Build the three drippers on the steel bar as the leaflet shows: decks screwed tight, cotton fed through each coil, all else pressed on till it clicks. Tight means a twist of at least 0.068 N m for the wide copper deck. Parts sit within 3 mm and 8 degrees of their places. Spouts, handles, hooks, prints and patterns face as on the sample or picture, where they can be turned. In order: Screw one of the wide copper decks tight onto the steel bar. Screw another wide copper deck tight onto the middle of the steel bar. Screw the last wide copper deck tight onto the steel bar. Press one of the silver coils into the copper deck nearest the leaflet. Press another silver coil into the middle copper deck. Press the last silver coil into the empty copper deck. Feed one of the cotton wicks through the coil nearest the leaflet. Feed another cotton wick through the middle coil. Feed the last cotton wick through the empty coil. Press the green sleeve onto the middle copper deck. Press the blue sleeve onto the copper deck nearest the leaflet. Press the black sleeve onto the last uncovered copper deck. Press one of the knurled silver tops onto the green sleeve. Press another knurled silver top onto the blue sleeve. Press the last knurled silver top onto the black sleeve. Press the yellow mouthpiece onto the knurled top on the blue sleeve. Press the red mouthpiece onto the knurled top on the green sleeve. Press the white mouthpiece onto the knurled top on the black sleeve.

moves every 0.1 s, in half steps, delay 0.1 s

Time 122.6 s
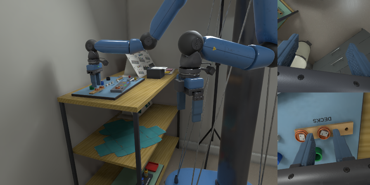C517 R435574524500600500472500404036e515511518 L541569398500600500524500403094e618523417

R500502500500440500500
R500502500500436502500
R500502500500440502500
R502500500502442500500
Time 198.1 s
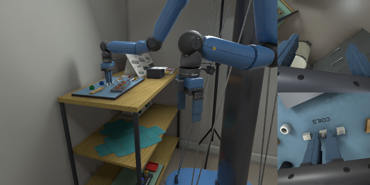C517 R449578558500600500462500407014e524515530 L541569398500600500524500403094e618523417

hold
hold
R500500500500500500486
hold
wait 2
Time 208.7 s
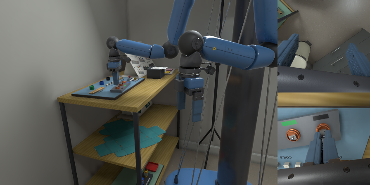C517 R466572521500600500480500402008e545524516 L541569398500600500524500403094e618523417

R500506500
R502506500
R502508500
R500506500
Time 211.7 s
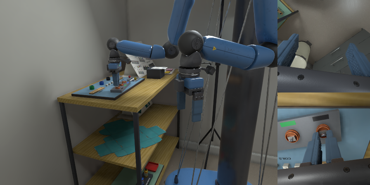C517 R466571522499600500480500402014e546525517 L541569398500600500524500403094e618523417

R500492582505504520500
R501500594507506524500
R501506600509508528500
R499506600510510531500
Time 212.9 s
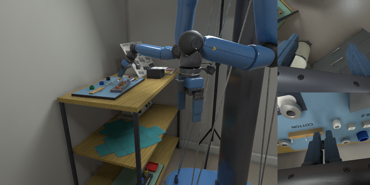C517 R465573583444580521464500407011e559526520 L541569398500600500524500403094e618523417

R498504538504502508500
R501506520502502504500
R500504508
R500502504
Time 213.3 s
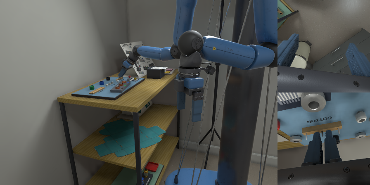C517 R464574590441577524463500407011e558526522 L541569398500600500524500403094e618523417

hold
hold
hold
R500508500
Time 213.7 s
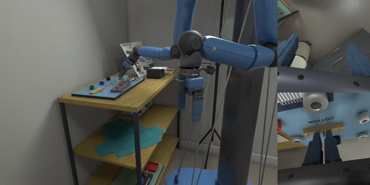C517 R464575591441577524462500407011e558526522 L541569398500600500524500403094e618523417

R500516500
R498516498
R498510500500500502500
R500506500
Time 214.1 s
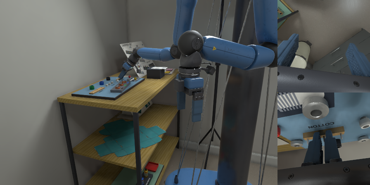C517 R464578590440576524462500407011e558526522 L541569398500600500524500403094e618523417

hold
hold
R500500500500500500489
hold
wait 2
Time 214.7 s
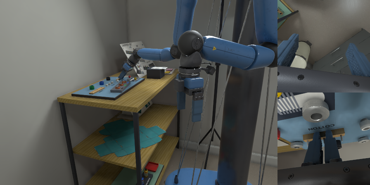C517 R464578590440576524462500407011e558526522 L541569398500600500524500403094e618523417

hold
hold
R500484500
R500470496500498498500
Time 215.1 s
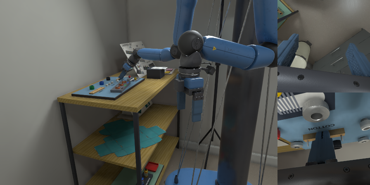C517 R464578590440576524462500407001e558526522 L541569398500600500524500403094e618523417

R503470482495482484500
R506476468492466470500
R506482460492456462500
R508492454492450456500
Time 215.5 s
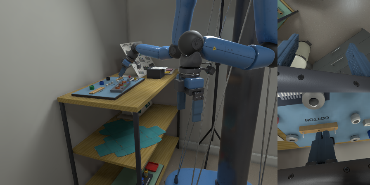C517 R465572586449585512479501402001e553525526 L541569398500600500524500403094e618523417

R508496454497446452500
R508496456501446450500
R508494456507444448500
R508494456513444449500
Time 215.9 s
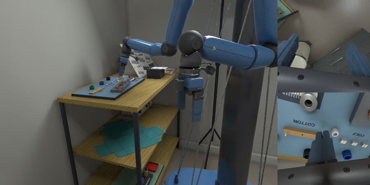C517 R467571576482598498519501402001e541522532 L541569398500600500524500403094e618523417

R508496456517444451500
R508496458522444455500
R508496458528444457500
R506496458532444460500
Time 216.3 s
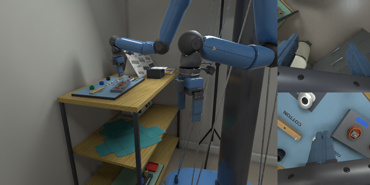C517 R469570568513599510555501416001e534520529 L541569398500600500524500403094e618523417

R506496458536446464500
R508496456538446468500
R510496454539448474500
R510498454541450480500
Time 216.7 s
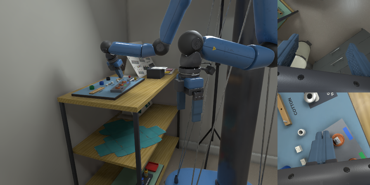C517 R470569557528583549587500451001e535522517 L541569398500600500524500403094e618523417

R508502458537458486500
R508506464528466491500
R505512478516480495500
R500516494
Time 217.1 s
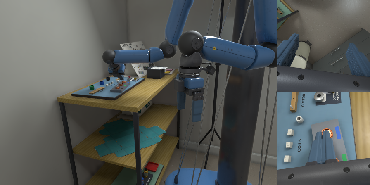C517 R473570548516565575598500479001e542524512 L541569398500600500524500403094e618523417

R500514502
hold
R500502500
hold
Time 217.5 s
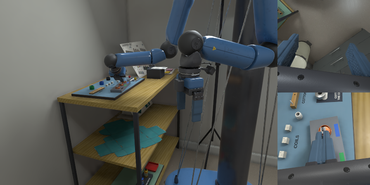C517 R472572548516564575598500480001e542524512 L541569398500600500524500403094e618523417

hold
hold
R500500504
R502498506
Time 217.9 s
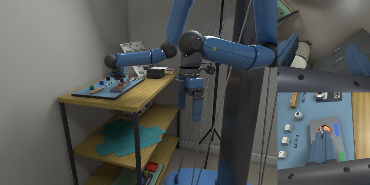C517 R472572548516564575598500480001e542524512 L541569398500600500524500403094e618523417

R502498506
R502500506
R503500510
R503500510
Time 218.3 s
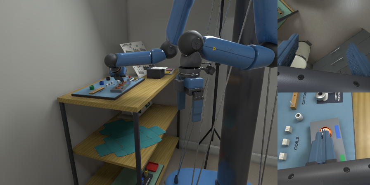C517 R473572550516564575598500480001e543524513 L541569398500600500524500403094e618523417

R502500506
hold
hold
R502500506
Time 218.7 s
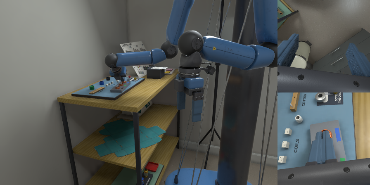C517 R473572551516564575598500480001e543524513 L541569398500600500524500403094e618523417

R503500512
R503500514
R503500510
R502500506
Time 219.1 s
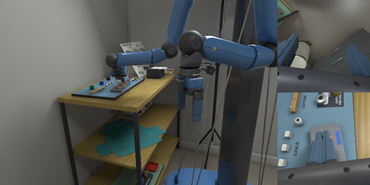C517 R473572553516564575598500480001e544524514 L541569398500600500524500403094e618523417

hold
hold
R500500504500500500510
R500500504500500500508
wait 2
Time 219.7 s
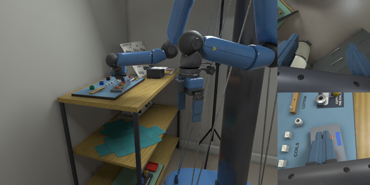C517 R473572553516564575598500480001e544524514 L541569398500600500524500403094e618523417

hold
R500500500
R500498496
R499496490
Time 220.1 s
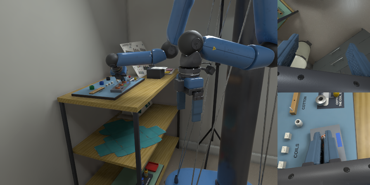C517 R474572554516564575598500480009e544524514 L541569398500600500524500403094e618523417

R497492484
R495488482
R495486482
R497488484
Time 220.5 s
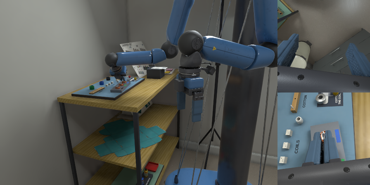C517 R473570550516564575598500480009e543524513 L541569398500600500524500403094e618523417

R499492488
hold
R500498500
hold
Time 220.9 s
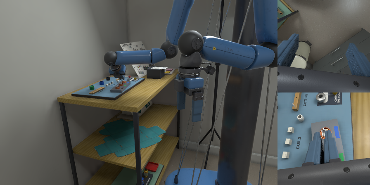C517 R472569548516564575598500480009e543524512 L541569398500600500524500403094e618523417

hold
R499500514492510504500
R498502530482520505500
R496504546469536510500
R495506556461548518500
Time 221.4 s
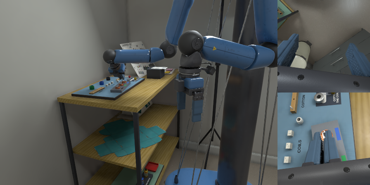C517 R472569551520569569596500472009e540523514 L541569398500600500524500403094e618523417

R495506558457554524500
R495504556456556528500
R497502552460556534500
R498504548466556538500
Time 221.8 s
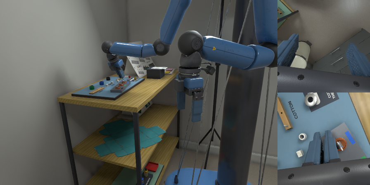C517 R471570565526592529574500433009e532520526 L541569398500600500524500403094e618523417

R496504546470556540500
R496502548474556545500
R496504548480556547500
R496504548485556549500
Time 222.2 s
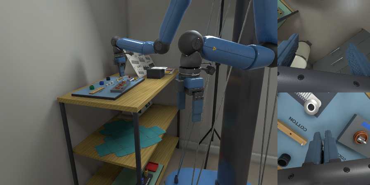C517 R470571576500600500538500408009e538521533 L541569398500600500524500403094e618523417

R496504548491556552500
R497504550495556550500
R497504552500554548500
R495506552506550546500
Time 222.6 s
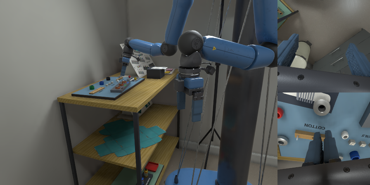C517 R469572586467594500501500400009e547523532 L541569398500600500524500403094e618523417

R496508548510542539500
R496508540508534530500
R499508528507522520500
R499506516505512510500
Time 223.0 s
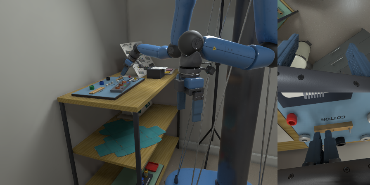C517 R468574597442579520466499406009e556526526 L541569398500600500524500403094e618523417

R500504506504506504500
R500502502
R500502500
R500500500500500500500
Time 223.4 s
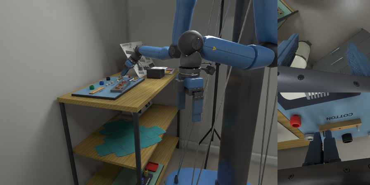C517 R468575598440577524463500407009e556526525 L541569398500600500524500403094e618523417

hold
hold
R500508500
R500516500
R500516500
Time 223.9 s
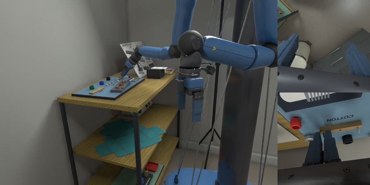C517 R468576598440577524463500407009e556526525 L541569398500600500524500403094e618523417

R500512500
hold
R500502500
R500500500500500500491
